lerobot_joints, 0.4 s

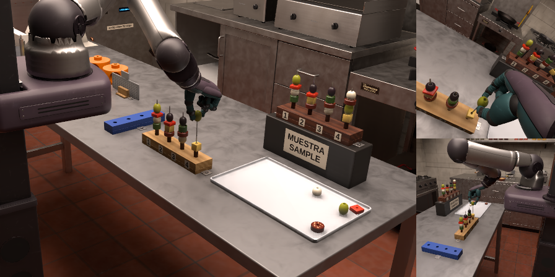R joints -37 80 -69 137 135 92 -108, 405 -41 157, 6 21 -98, 99 10 8, 7, tips 16 32 124, 15 64 125, 6 45 62, -10 43 56, -22 42 51. Torso joints 858. Base. Camera -319 -1090 657, 54 74 -41, 82 -57 5
{"j1.pos": -37.3, "j2.pos": 79.6, "j3.pos": -69.2, "j4.pos": 137.0, "j5.pos": 134.7, "j6.pos": 92.3, "j7.pos": -108.3, "grip.pos": 8, "thumb_x.pos": 15.7, "thumb_y.pos": 32.2, "thumb_z.pos": 124.3, "index_x.pos": 15.4, "index_y.pos": 63.6, "index_z.pos": 125.3, "middle_x.pos": 6.3, "middle_y.pos": 45.3, "middle_z.pos": 62.3, "ring_x.pos": -10.5, "ring_y.pos": 42.6, "ring_z.pos": 56.1, "little_x.pos": -22.1, "little_y.pos": 42.1, "little_z.pos": 51.1, "t1.pos": 857.7, "forward.pos": 0.0, "left.pos": 0.0, "turn_left.pos": 0.0}

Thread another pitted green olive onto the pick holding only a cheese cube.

{"j1.pos": -35.2, "j2.pos": 84.7, "j3.pos": -60.9, "j4.pos": 134.4, "j5.pos": 143.0, "j6.pos": 91.6, "j7.pos": -111.4, "grip.pos": 0, "thumb_x.pos": 16.9, "thumb_y.pos": 40.3, "thumb_z.pos": 122.2, "index_x.pos": 16.5, "index_y.pos": 55.6, "index_z.pos": 123.3, "middle_x.pos": 6.3, "middle_y.pos": 44.9, "middle_z.pos": 62.7, "ring_x.pos": -10.7, "ring_y.pos": 42.7, "ring_z.pos": 55.7, "little_x.pos": -21.7, "little_y.pos": 42.2, "little_z.pos": 51.2, "t1.pos": 857.3, "forward.pos": -0.1, "left.pos": 0.1, "turn_left.pos": 0.0}
